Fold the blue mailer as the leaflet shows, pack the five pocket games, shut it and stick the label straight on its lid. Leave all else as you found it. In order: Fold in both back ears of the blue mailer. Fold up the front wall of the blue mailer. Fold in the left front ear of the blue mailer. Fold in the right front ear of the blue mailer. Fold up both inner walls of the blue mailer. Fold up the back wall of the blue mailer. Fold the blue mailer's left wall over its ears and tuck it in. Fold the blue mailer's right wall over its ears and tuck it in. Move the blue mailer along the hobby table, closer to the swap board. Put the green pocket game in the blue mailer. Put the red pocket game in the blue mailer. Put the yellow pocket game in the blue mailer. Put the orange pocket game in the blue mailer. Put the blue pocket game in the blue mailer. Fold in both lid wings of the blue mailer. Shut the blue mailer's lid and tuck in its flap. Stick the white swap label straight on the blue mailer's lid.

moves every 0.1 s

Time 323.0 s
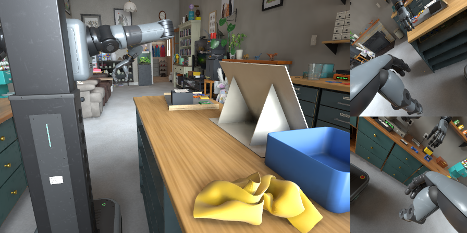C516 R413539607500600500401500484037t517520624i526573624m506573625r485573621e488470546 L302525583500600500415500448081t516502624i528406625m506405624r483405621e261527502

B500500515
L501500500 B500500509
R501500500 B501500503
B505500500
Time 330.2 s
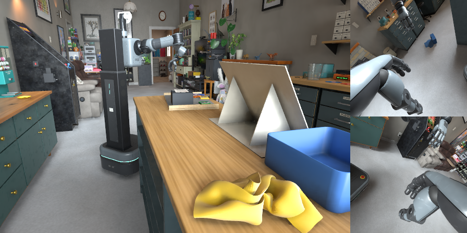C516 R495539829500600501417500556037t517520624i526573624m506573625r485573621e508470733 L398525888500600500402500520081t516502624i528406625m506405624r483405621e313527858

B561500499
B555500500
B549500501
B542500500
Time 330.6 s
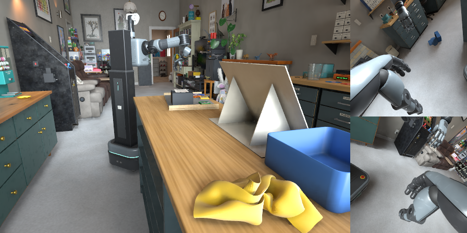C516 R508540851500600500417500556037t517520624i526573624m506573625r485573621e520470755 L411526909500600499402500520081t516502624i528406625m506405624r483405621e325527879

B533500500
B524500500
B515500500
B506500499
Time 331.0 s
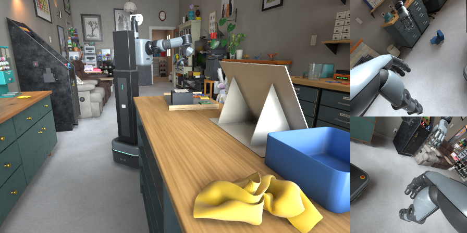C516 R514540861500600500417500556037t517520624i526573624m506573625r485573621e526470765 L416526919500600499402500520081t516502624i528406625m506405624r483405621e331527889

B505500493
B511500482
B519500469
L504502503 B527499458
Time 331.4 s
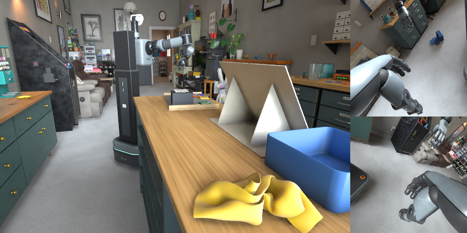C516 R518539859500600501420500560037t517520624i526573624m506573625r485573621e527470763 L423525922500600500403500525081t516502624i528406625m506405624r483405621e338527896

R503502501 B535499449
B541498442
R501500499 B545498435
L501500499 B549497429
